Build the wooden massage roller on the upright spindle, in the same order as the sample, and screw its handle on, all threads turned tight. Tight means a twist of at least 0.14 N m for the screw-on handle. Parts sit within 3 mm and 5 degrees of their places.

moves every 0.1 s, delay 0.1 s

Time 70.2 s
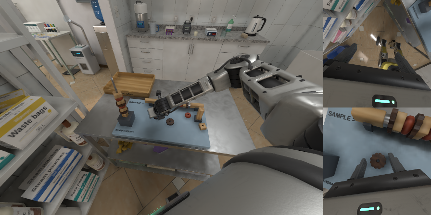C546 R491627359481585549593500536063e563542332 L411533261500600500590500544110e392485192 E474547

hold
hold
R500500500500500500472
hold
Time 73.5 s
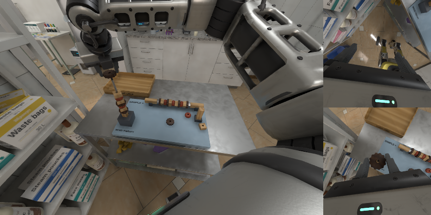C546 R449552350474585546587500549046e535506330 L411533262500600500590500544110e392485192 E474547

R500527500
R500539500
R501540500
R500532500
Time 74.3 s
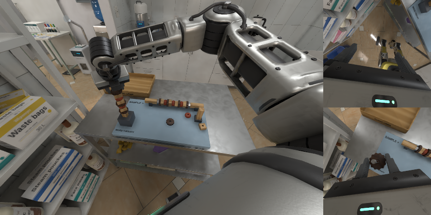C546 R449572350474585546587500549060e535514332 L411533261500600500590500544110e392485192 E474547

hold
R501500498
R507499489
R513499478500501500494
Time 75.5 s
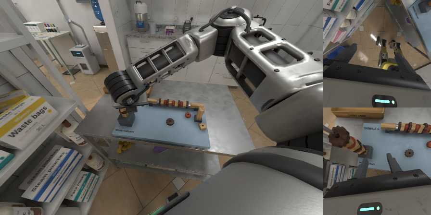C546 R475584337494582557599500511054e542517333 L411533262500600500590500544110e392485192 E474547

R537520512502520500500
R537520512502519500500
R537519512502519500500
R537519511502519499500e514510501
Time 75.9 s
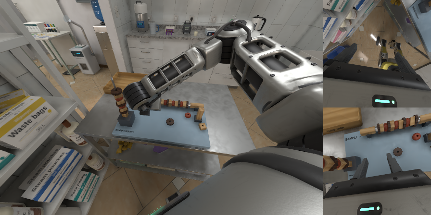C546 R491593342510581558598500483054e548523335 L411533261500600500590500544110e392485192 E474547

R537520511502519499500e512511500
R536519512502519499500e514511500
R537519512502519499500e516513500
R536519511502519499500e516513499
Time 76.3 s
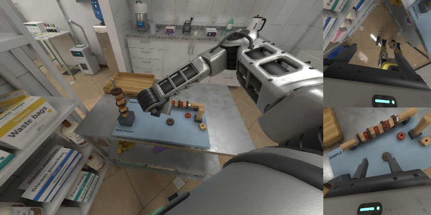C546 R505600347525579556591500459054e553526335 L411533262500600500590500544110e392485192 E474547

R537520511502519499500e514512498
R536520511502519498500e512511498
R536519511502519498500e513510498 Le500502500
R537520510502519498500e515512497
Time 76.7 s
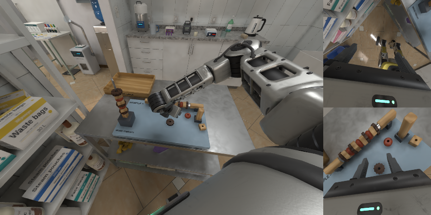C546 R522610352544576547574500432054e561533334 L411534262500600500590500544110e391485192 E474546

R536519511501519499500e514509497
R535518511501518499500e511508497
R530516508501515498500
R522512506501511499500
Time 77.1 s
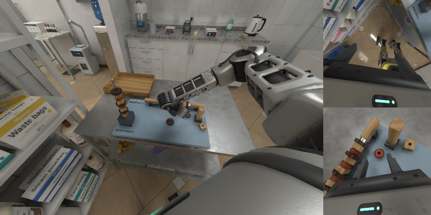C546 R537617356556574536554500416054e566537332 L411533261500600500590500544110e392485192 E474547

R511506504501506500500
hold
R500500500
hold
R500501500
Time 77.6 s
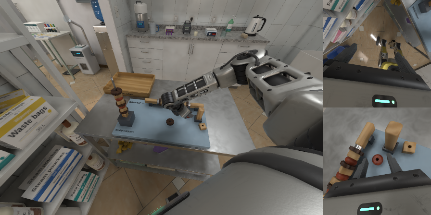C546 R540619357558574533549500413054e567538332 L411533262500600500590500544110e392485193 E474547

R500506502
R500512504
R502516504
R503516503
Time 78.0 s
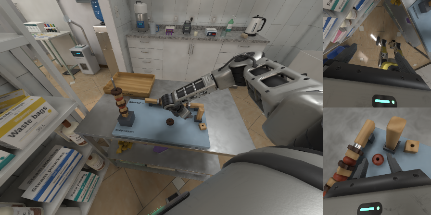C546 R540624359558574533549500413054e566540332 L411533261500600500590500544110e392485192 E474547

R503511502
R501506500
hold
R500500500
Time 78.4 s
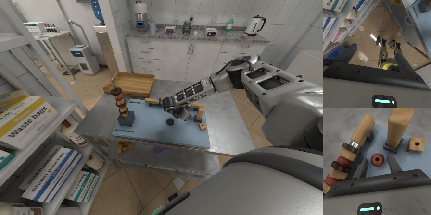C546 R541627359558574533549500413054e565542332 L411533261500600500590500544110e392485192 E474547

R500500501500501500472
hold
R500500500
hold
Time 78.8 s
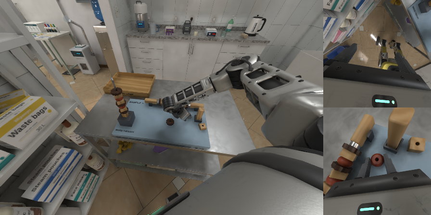C546 R541627359559574533549500413037e565542332 L411533261500600500590500544110e392485192 E474547

R500497499
R499486500500499500500
R495473500500497500500
R483464499499491500500
R472460497499485499500e496478503
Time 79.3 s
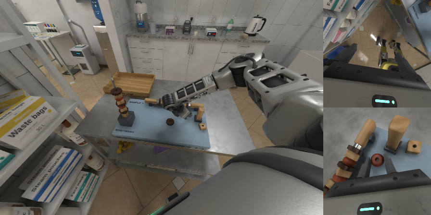C546 R539619359557574535552500414037e567537332 L411533262500600500590500544110e392485192 E474547

R465460497500482499500e490478504
R462463497500481500500e487479504
R462465496500480500500e487481503
R462464497500480500500e487480502 Le500500500
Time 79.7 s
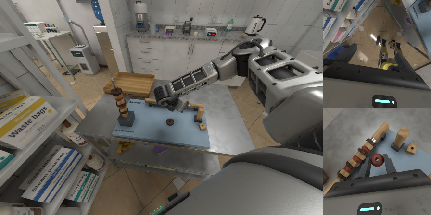C546 R526605358548574547570500429037e564530333 L411533261500600500590500544110e392485193 E474547

R462465497500480500500e488480501
R461465496500480500500e488481500
R461464496500480500500e487478499
R462465496500480500500
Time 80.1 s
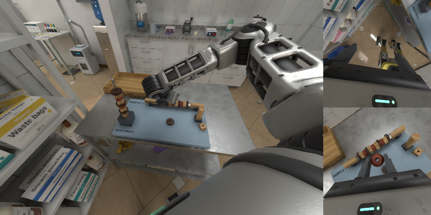C546 R510589356532574559588500452037e558521334 L411533261500600500590500544110e392485192 E474547

R462465497500480500500
R462465497500480500500
R461465496500480500500
R461464496500481501500
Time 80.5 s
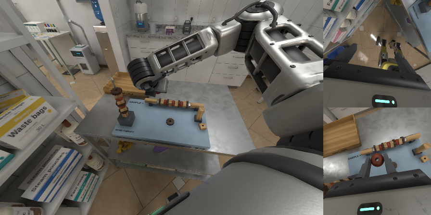C546 R492572354511574566599499484037e553511332 L411533261500600500590500544110e392485193 E474547

R462464496500480501500
R462465496500480500500
R460468496500480500500e489484495
R458472495500480500500
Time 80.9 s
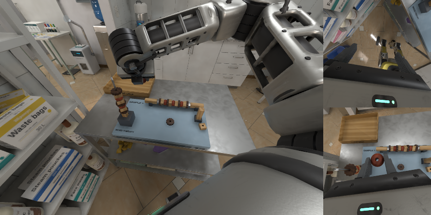C546 R477559353494574567600499509037e550506331 L411533262500600500590500544110e392485193 E474547

R455482494500480500500
R454492494500480501500
R459498495500483501500
R468500497500487500500
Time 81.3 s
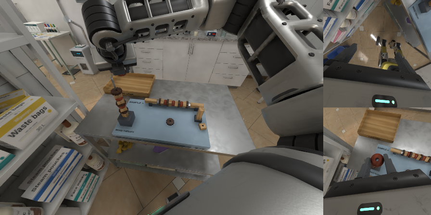C546 R456550350473574561591499541037e541504330 L411533261500600500590500544110e392485193 E474547

R482501498500493500500
R494501499
hold
hold
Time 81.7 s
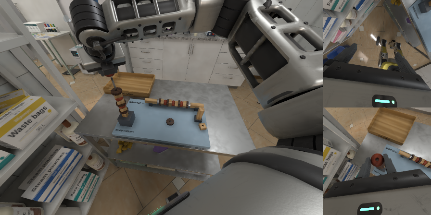C546 R449551349468574558587499549037e538504330 L411533261500600500590500544110e392485193 E474547

hold
hold
R500500501
hold
hold
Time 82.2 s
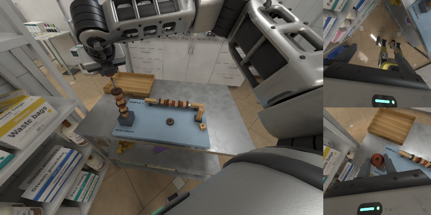C546 R450551349468574559587499549037e538504330 L411533261500600500590500544110e392485193 E474547

hold
R501503500
R501506500
R501510500
R501513500
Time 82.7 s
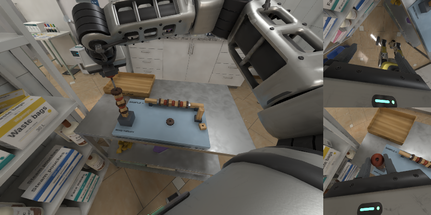C546 R450553349468574558587499549037e538506330 L411533261500600500590500544110e392485193 E474547

R500523500e499507502
R500532500
R500533500
R500527500
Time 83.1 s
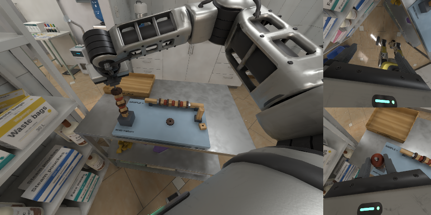C546 R450563349468575559587499549037e537508331 L411533261500600500590500544110e392485193 E474547

R500516500
R500507500500500500514
hold
hold
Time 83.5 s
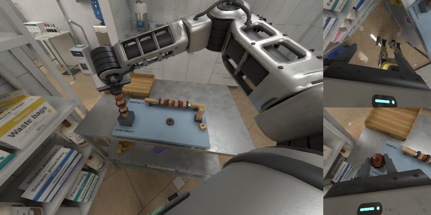C546 R450569350468574559587500549051e537513332 L411533262500600500590500544110e392485193 E474547

hold
R501499498
R507499488
R515500478
R528505474498502500500e515496501
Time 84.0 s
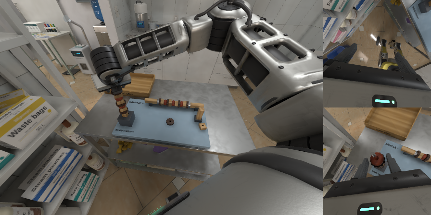C546 R452569346468574558587499549051e538512332 L411533261500600500590500544110e392485192 E474547

R540512478497504499500
R548520487496505497500
R552525496494505497500
R553527500494506497500e541511500
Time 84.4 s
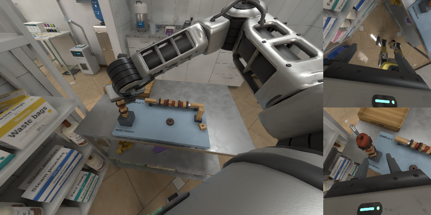C546 R466573339472577557589500545051e547513333 L411533262500600500590500544110e392485193 E474547

R552528500494506497500e540511497
R551527500494506497500e543512495
R552526500494507497500e544513492
R552526499494507498500e546512488
